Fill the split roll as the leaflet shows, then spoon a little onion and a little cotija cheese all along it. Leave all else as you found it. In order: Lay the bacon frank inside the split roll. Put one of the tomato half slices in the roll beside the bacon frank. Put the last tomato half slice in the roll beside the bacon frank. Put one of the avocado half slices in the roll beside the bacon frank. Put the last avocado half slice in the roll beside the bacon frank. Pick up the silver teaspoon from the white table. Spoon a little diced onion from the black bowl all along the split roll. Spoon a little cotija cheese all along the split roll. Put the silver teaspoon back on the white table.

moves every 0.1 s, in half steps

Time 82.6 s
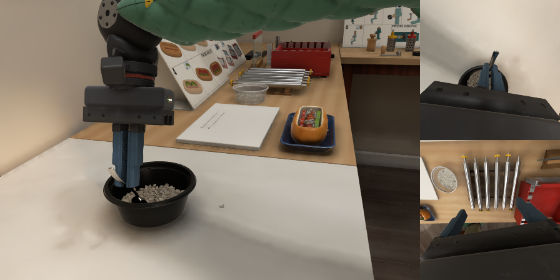C523 R556518575500600500509500600110e677489605 L475561354493594467403501523006e591491312

L506524510514500498500
L505518512525500495500
L505514512530500493500
L505514512530500495500
L507512513525500495500
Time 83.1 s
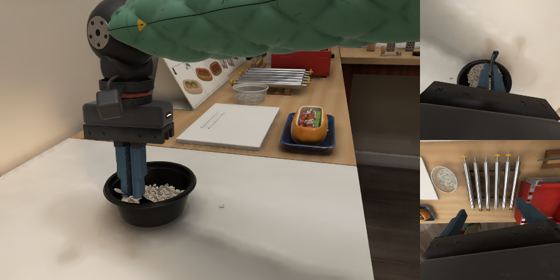C523 R556518575500600500509500600110e677489605 L476567358497599490403500523006e591498306

L505508516523500494500
L505508516521500495500e486532502
L506506514517500497500e489522504
L507504513514500498500
L507504513513500497500
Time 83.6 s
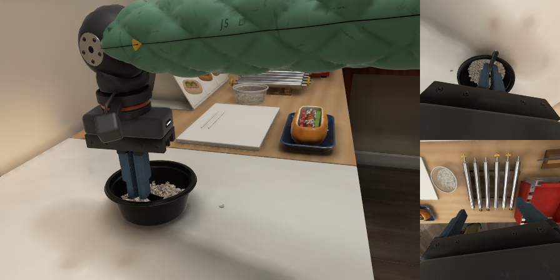C523 R556518575500600500509500600110e677489605 L477569362501600505403500523006e591503303

L505502512515500496500
L504500509518500496500
L504494502525500495500
L502488496530500493500
L503488495535500493500
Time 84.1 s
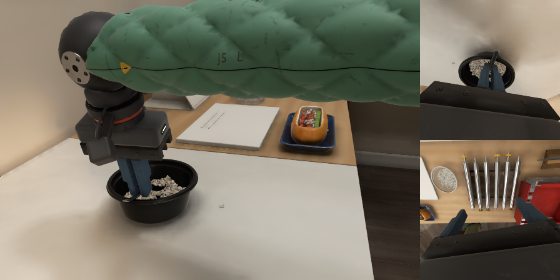C523 R556518575500600500509500600110e677489605 L478568364507596528403500523006e591510298

L502486496539500493500
L502486496543500490500e491554491
L502484496541500489500
L501476494532500494500
L505470494521502495500
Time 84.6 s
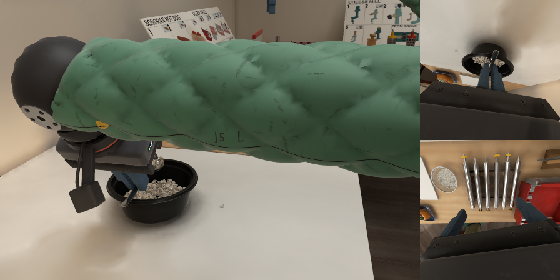C523 R556518575500600500509500600110e677489605 L477564362514581558403500523006e591521292

L519472516510510498500
L535480542503520499500
L549488563500528500500e479498532
L556494575497534501500e479496537
L558494576497534501500e479502537
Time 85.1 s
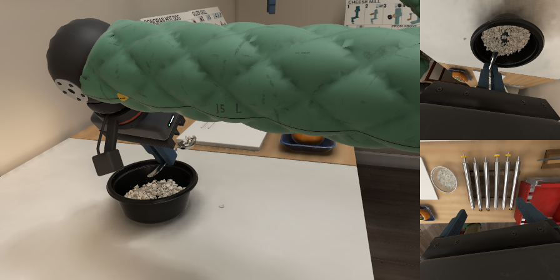C523 R556518575500600500509500600110e677489605 L488561377527580554411500545006e590520294

L559496579500534500500e475504541
L561494580500536500500e475500546
L562494582499536502500e473498549
L561494580499534502500e473500549
L562494581497534501500e473498554
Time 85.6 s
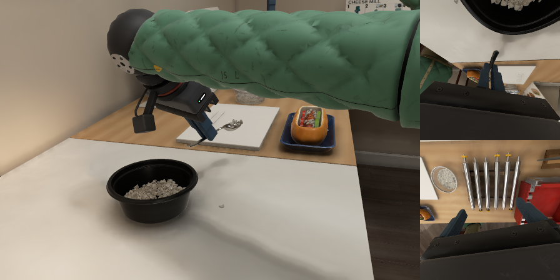C523 R556518575500600500509500600110e677489605 L505560400542581541430500572006e586518302

L562494582497534501500e474500556
L564494586500534500500e472502560
L564494586500534500500e472500564
L565494584499534502500e474500565
L569494586501534503500e475498568
